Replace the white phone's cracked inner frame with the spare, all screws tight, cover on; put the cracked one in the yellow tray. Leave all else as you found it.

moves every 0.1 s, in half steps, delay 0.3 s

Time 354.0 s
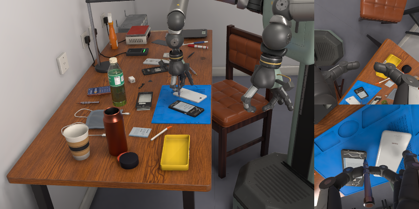C530 R511672587503600497569500573005t500487629i523581644m500510631r477581644e527574656 L568635470484598493409482461026t500523629i523398629m500479631r477398629e645553444

R500498496500618500500e498506496
R499500497500618500500e498494492
R498500499500618500500e498492487
R498498499499618502500m500467466e498494487
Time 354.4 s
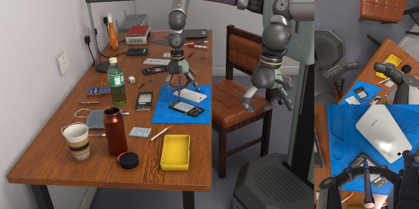C530 R511672586499600496600500492005t500487629i523581644m500510631r477581644e526576657 L568635470484598493409483461026t500523629i523398629m500479631r477398629e645553444

R498496499500620500500e498490485
R497498501500618500500
R497500501502618501500e495494481
R499500502500618500500e497488477
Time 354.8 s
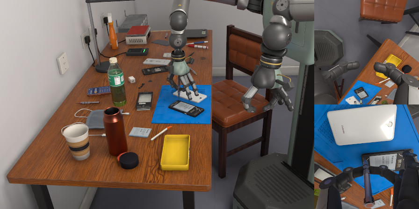C530 R511672586496600497557500418005t500487629i523581644m500510631r477581644e526574655 L568635470484598493409483461026t500523629i523398629m500479631r477398629e645553444

R498498503500620500500e498490480
R497498505500620500500e499490486
R500498504499620502500
R500498504501618503500e496510495
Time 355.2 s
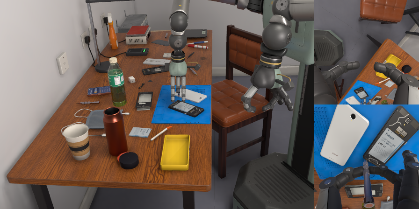C530 R510672586496600502461500408005t500487629i523581644m500510631r477581644e526573651 L568635470484598493409483461026t500523629i523398629m500479631r477398629e645553444

R501498505500610500500
R501498503500570500500
hold
hold
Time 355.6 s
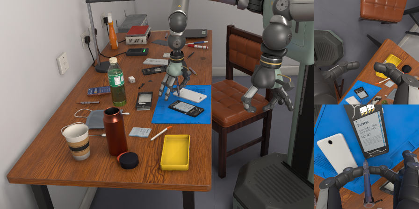C530 R509672587498600504405500470005t500487629i523581644m500510631r477581644e525574651 L568635470484598493409482461026t500523629i523398629m500479631r477398629e645553444

R502498501500500500500
hold
R502500501
R502508501
R502514501
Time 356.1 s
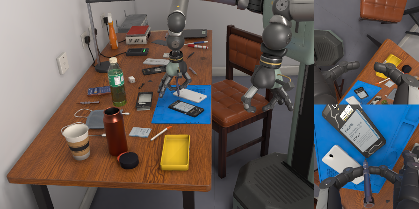C530 R509672587499600504402500481005t500487629i523581644m500510631r477581644e525574651 L568635470484598493409483461026t500523629i523398629m500479631r477398629e645553444

R502510501
R503502502500492500500
R502502501500450500500e500492496
R503502499500406500500
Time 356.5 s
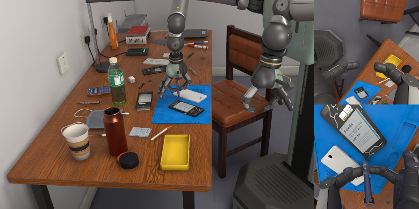C530 R509674587499600504402500481005t500487629i523581644m500510631r477581644e525575650 L568635470484598493409482461026t500523629i523398629m500479631r477398629e645553444

R504502498500384500500e502484497
R504502498498380499500
R505502499498380499500e504484500
R504502500500380500500
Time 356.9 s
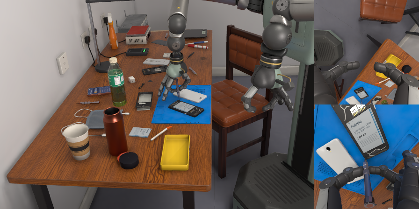C530 R510674586497600504421500439005t500487629i523581644m500510631r477581644e525573650 L568635470484598493409482461026t500523629i523398629m500479631r477398629e645553444

R506502501500380500500
R506502501500380500500e504486505
R505502503500380500500
R505502503501382498500
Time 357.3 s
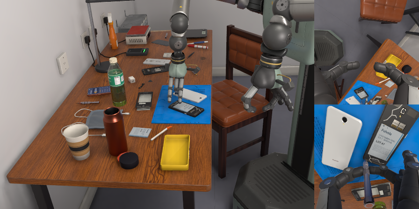C530 R510674586495600500498500400005t500487629i523581644m500510631r477581644e526570651 L568635470484598493409482461026t500523629i523398629m500479631r477398629e645553444

R504502505501382498500e504484498
R504502505498380499500e502494504
R506502506498380499500
R503502507500382500500
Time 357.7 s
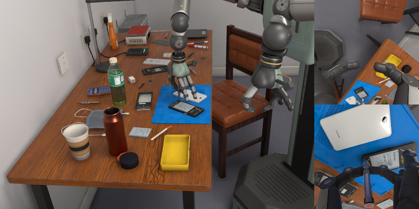C530 R511674586497600497576501435005t500487629i523581644m500510631r477581644e527566652 L568635470484598493409482461026t500523629i523398629m500479631r477398629e645553444

R501502505500380500500e498508499
R501502505500378500500
R500502507500380500500e496512495
R500502504500380500500
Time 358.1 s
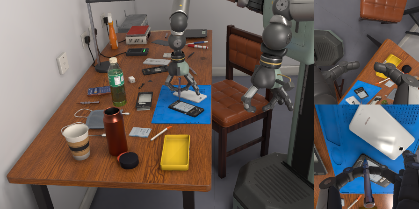C530 R512674587500600496598501519005t500487629i523581644m500510631r477581644e528566653 L568635470484598493409482461026t500523629i523398629m500479631r477398629e645553444

R500502504498382499500e494516494
R498502503501382498500
R498502503500380500500e494514490
R498502503500380500500
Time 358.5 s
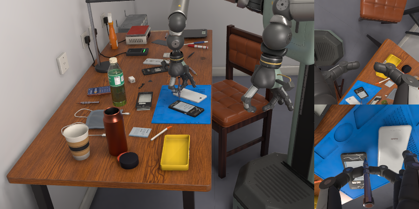C530 R511674587503600498547500589005t500487629i523581644m500510631r477581644e527568652 L568635470484598493409482461026t500523629i523398629m500479631r477398629e645553444

R496502502500382500500
R497502501500380500500e497496482
R497502501500380500500
R498502499500388500500
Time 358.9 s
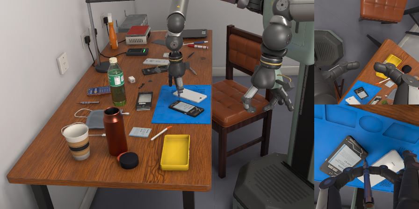C530 R510674588503600502451500587005t500487629i523581644m500510631r477581644e526567650 L568635470484598493409482461026t500523629i523398629m500479631r477398629e645553444

R500502500500430500500
R502502501500476500500
R501502503
hold
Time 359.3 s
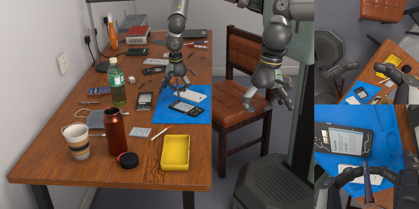C530 R510674587501600504406499534005t500487629i523581644m500510631r477581644e526566647 L568635470484598493409482461026t500523629i523398629m500479631r477398629e645553444

R501500503
R502494501500500500500
R502486501500508500500
R502486501500550500500
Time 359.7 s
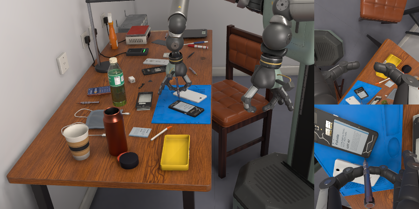C530 R510674588501600504404500529005t500487629i523581644m500510631r477581644e526566647 L568635470484598493409482461026t500523629i523398629m500479631r477398629e645553444

R502492504500594500500
R504498505500614500500
R505500503500618500500
R506500501500618500500
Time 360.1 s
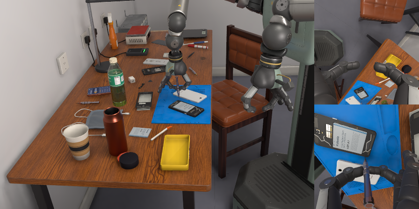C530 R510672588502600503421500561005t500487629i523581644m500510631r477581644e527567649 L568635470484598493409482461026t500523629i523398629m500479631r477398629e645553444

R506500501502620501500
R507498500502620501500e499516513
R505498499500618500500
R504498498499620502500
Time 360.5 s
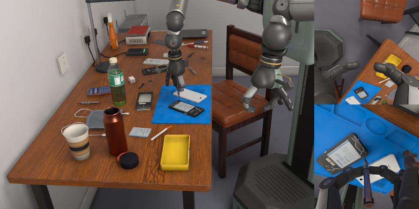C530 R511672588504600501486500599005t500487629i523581644m500510631r477581644e526572654 L568635470484598493409482461026t500523629i523398629m500479631r477398629e645553444

R504500498500620500500e500516512
R504500498500618500500
R502498497502618501500e500494500
R502498497502620501500
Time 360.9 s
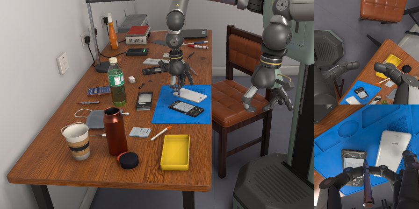C530 R511672587503600497569500572005t500487629i523581644m500510631r477581644e526576657 L568635470484598493409483461026t500523629i523398629m500479631r477398629e645553444

R500496496500618500500e499500495
R501500498500618500500e498498492
R498500499500618500500e498490487
R498498499499618502500
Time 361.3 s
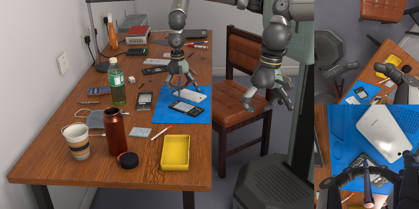C530 R511672586499600496600501492005t500487629i523581644m500510631r477581644e527576657 L568635470484598493409483461026t500523629i523398629m500479631r477398629e645553444

R498498499500618500500e497494482
R497498501500618500500e497488482
R496496500500620500500
R498498503500620500500e498488480
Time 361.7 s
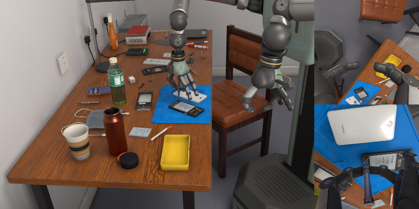C530 R511672586496600498548500412005t500487629i523581644m500510631r477581644e526575655 L568635470484598493409483461026t500523629i523398629m500479631r477398629e645553444

R498500503500620500500
R498498503501618503500e498494485
R501500505500620500500e499492483
R500498504500618500500
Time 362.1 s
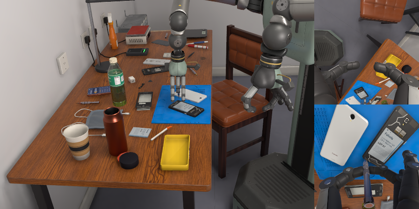C530 R510672586496600501472500404005t500487629i523581644m500510631r477581644e526573652 L568635470484598493409483461026t500523629i523398629m500479631r477398629e645553444

R500498504500610500500
R501498505500570500500e498508499
hold
hold
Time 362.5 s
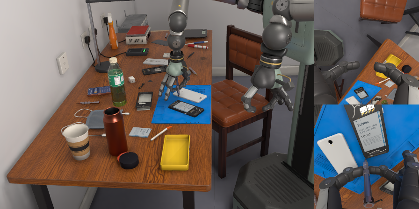C530 R509672587499600504405500470005t500487629i523581644m500510631r477581644e525573650 L568635470484598493409482461026t500523629i523398629m500479631r477398629e645553444

hold
R503508499
R503516499499500502500
R503512502
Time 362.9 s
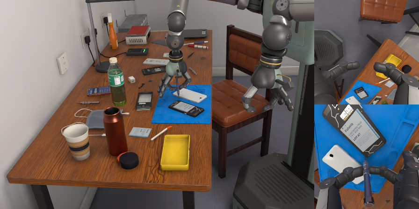C530 R509672587499600504402500481005t500487629i523581644m500510631r477581644e525573651 L568635470484598493409482461026t500523629i523398629m500479631r477398629e645553444

R502502504500492500500
R502502501500450500500
R501502498500406500500e501488494
R503502499500386500500
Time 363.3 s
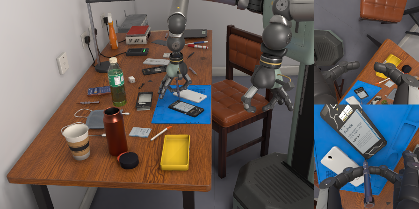C530 R510674587499600504402499480005t500487629i523581644m500510631r477581644e525574650 L568635470484598493409482461026t500523629i523398629m500479631r477398629e645553444

R503502499500380500500
R504502500500380500500e503484495
R504502500500380500500
R504502500500380500500
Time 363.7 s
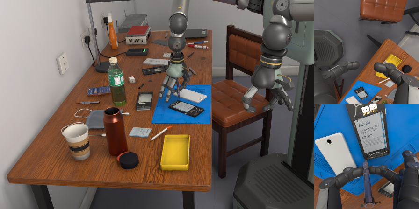C530 R510674586496600502436499423005t500487629i523581644m500510631r477581644e526572651 L568635470484598493409482461026t500523629i523398629m500479631r477398629e645553444

R506502501501380498500e503486502
R505502503501382498500
R505502503500382500500e504484500
R505502503498380499500
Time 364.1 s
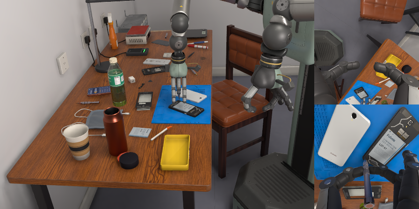C530 R511674586496600499531500405005t500487629i523581644m500510631r477581644e527568651 L568635470484598493409482461026t500523629i523398629m500479631r477398629e645553444

R504502505500378500500e500506507
R503502507500378500500
R503502507500382500500e498510503
R501502505498382499500
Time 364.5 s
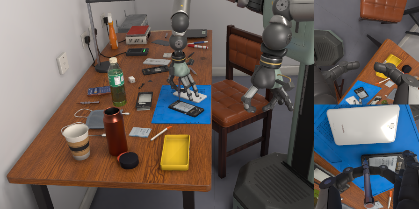C530 R511674586498600497589500454005t500487629i523581644m500510631r477581644e528566652 L568635470484598493409482461026t500523629i523398629m500479631r477398629e645553444

R500502504498380499500e498506496
R500502504500378500500e496510495
R500502504500380500500e494518494
R500502504500382500500
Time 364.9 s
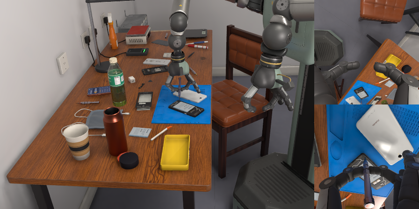C530 R512674587502600496586500550005t500487629i523581644m500510630r477581644e528566653 L568635470484598493409482461026t500523629i523398629m500479631r477398629e645553444

R498502503500380500500e495506488
R498502503500380500500
R499502502500380500500
R497502501500380500500e495506485
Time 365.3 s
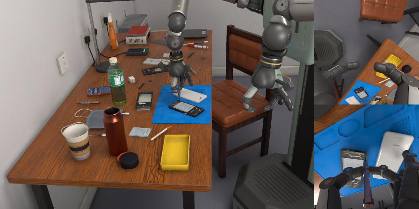C530 R511674588503600499526500597005t500487629i523581644m500510630r477581644e527568652 L568635470484598493409482461026t500523629i523398629m500479631r477398629e645553444

R497502501501382498500
R497502501501380498500
R498502499500386500500
R500502500500428500500
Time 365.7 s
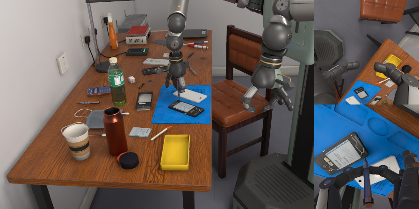C530 R510674588503600502442500581005t500487629i523581644m500510630r477581644e526567649 L568635470484598493409482461026t500523629i523398629m500479631r477398629e645553444

hold
hold
hold
R501494503
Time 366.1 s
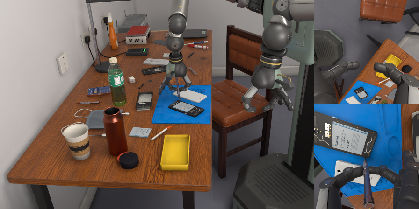C530 R510674587501600504404499529005t500487629i523581644m500510631r477581644e526565647 L568635470484598493409482461026t500523629i523398629m500479631r477398629e645553444

R501486503500508500500
R502486501500550500500
R503492502499594502500
R505498503499614502500
